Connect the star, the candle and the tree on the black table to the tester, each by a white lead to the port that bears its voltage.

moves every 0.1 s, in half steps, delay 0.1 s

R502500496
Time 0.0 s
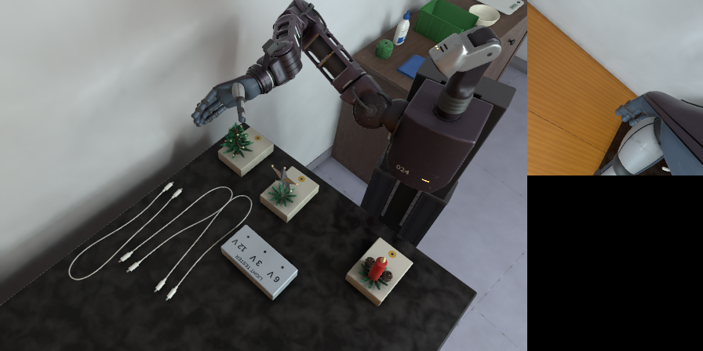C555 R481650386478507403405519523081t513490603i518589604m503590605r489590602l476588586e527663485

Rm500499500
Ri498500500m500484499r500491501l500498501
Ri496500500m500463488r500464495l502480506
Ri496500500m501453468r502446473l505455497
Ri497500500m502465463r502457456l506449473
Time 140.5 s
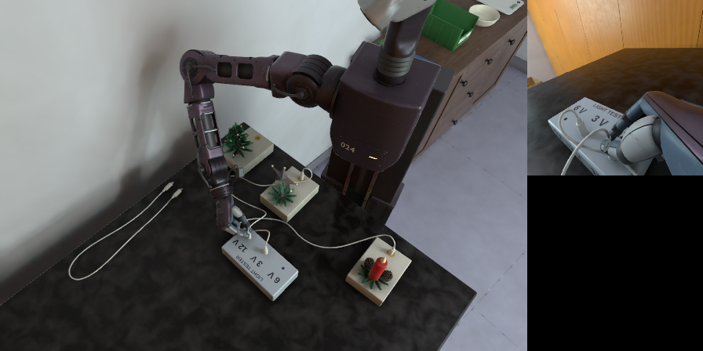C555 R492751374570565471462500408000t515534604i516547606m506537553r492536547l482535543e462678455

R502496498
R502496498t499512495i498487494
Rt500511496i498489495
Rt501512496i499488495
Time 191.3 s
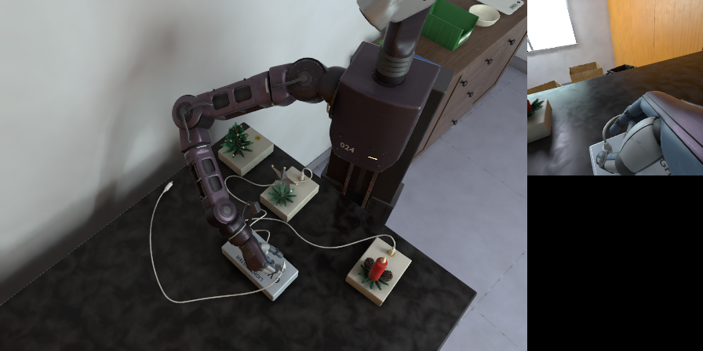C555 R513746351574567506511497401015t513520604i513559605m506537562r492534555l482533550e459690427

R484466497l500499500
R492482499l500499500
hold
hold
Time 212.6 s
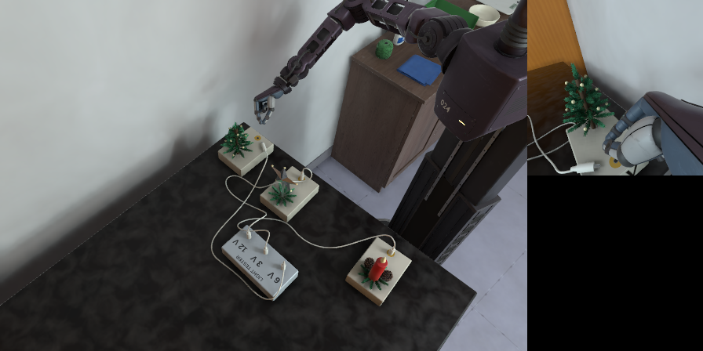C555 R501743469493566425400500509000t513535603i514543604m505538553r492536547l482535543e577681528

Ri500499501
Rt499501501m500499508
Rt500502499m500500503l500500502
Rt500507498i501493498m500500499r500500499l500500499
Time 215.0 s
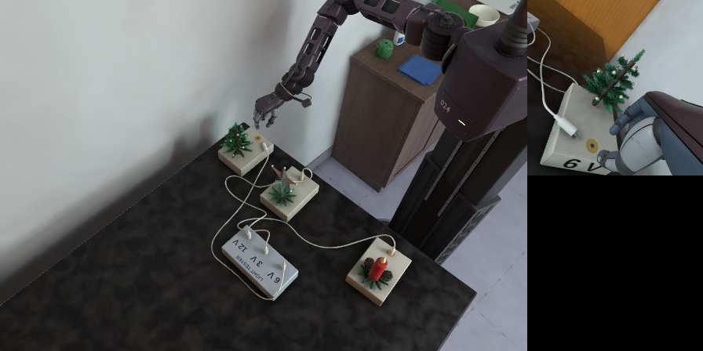C555 R504747466479598496412479457013t513522604i513557605m505537562r492534555l482533550e565668522

R514502477537490508500
R512502475537492510500
R513502473537492510500
R511500471537494508500
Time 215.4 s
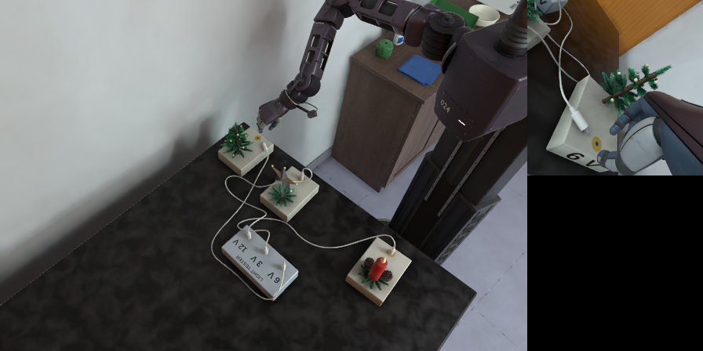C555 R506747462472594520416487447013t513522604i513557605m505537562r492534555l482533550e559668516

R509500471537496508500
R505500468537498510500e464514450
R503500466537500512500e467522449
R501502468533502511500e469526445
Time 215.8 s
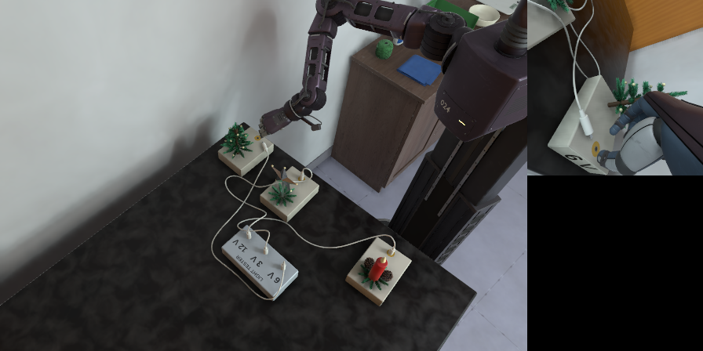C555 R506747457467585540417495444013t513522604i513557605m505537562r492534555l482533550e552670506

R497504472529502509500e471518445
R494510477523502508500
R496516482518502506500
R499514488510500505500
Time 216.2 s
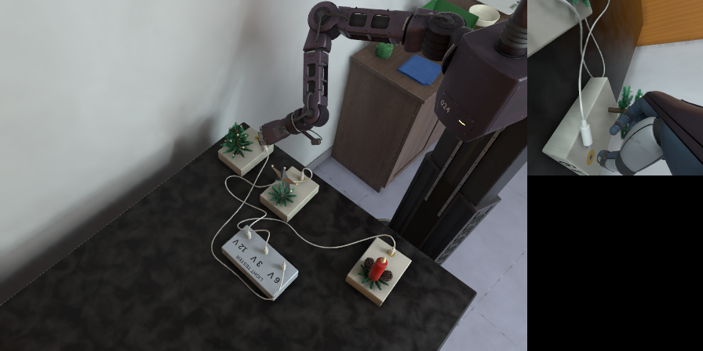C555 R505750453464575556417500445013t513522604i513557605m505537562r492534555l482533550e547674496

hold
hold
hold
hold
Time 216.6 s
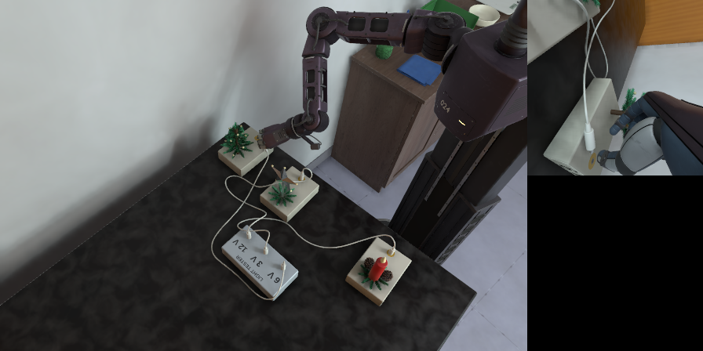C555 R505750453463574556417500444013t513522604i513557605m505537562r492534555l482533550e546675495

R502498498
R504498498
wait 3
R500516498
R498534498
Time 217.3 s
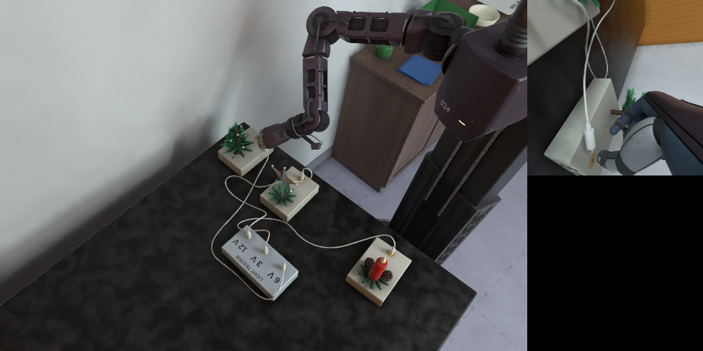C555 R505751453463574556417500444013t513522604i513557605m505537562r492534555l482533550e546675495

R498538498
R500530498
R502516498
hold
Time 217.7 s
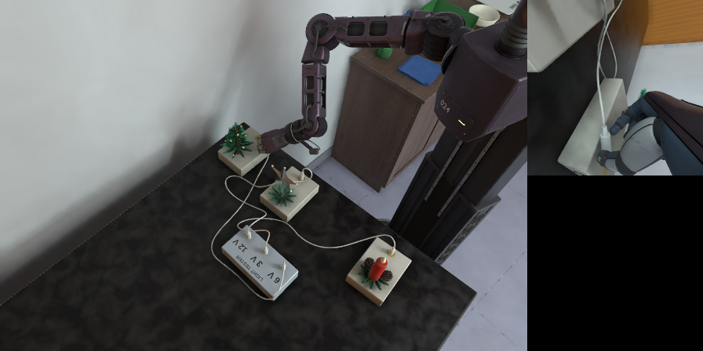C555 R504757453462574556417500444013t512521604i512557605m505537562r492534555l482533550e546679492

hold
hold
Rt501505500i500495500
hold
R502504500i501495500
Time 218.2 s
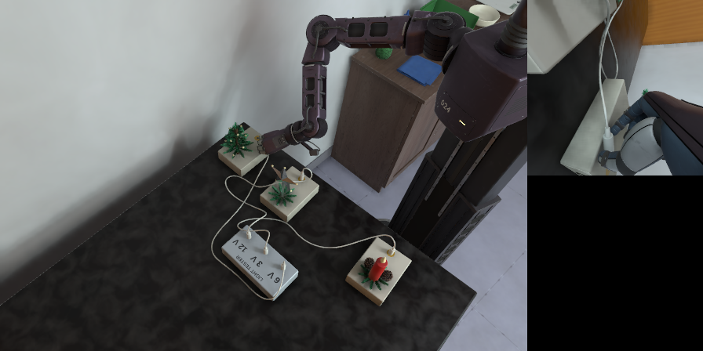C555 R504757452462574556417499444009t512525604i512556606m505537562r492534555l482533550e546679492

Rt501505500i501493500
Ri501493499
Rt501504500i501492499
Rt500505500i501490499
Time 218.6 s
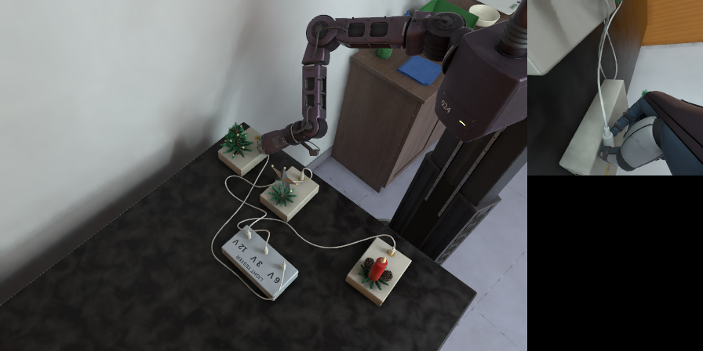C555 R504756452462574555417499444006t512527605i512555606m505537562r492534555l482533550e546679492

hold
Rt501505500i502489499
Rt501502499i502491498
Rt501506498i502487496m500500499r500500499
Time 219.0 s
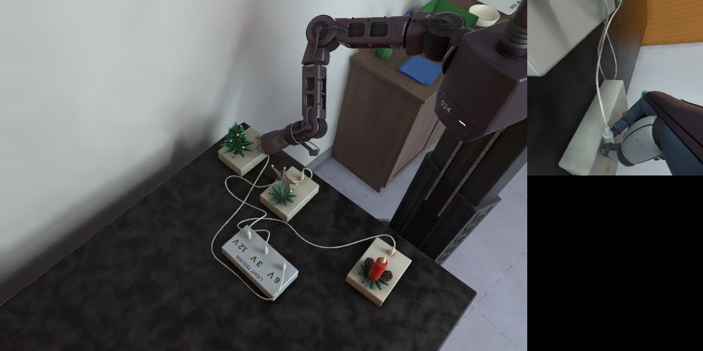C555 R504756452462574555417499444002t512531605i512553607m505537562r492534555l482533550e546679492

Rt501510496i503482494m500500497r500500497l501500498
R505494507498502496500
R507472515493504493500t501510497m500500497e505472529
R506454523483506488500m500500497r500500498l500500498
